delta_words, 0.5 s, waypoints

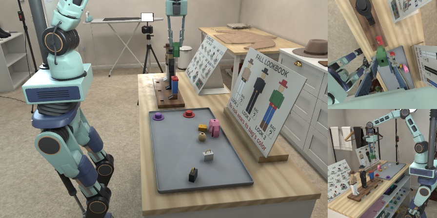R 53 251 1195, 0 100 0, 100 0 -2, 31. Base. Camera 586, -1 45 89, 100 2 0

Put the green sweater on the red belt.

R left 3 down 10 away 48 tipaway 1 ccw 7 close 8 B500500500
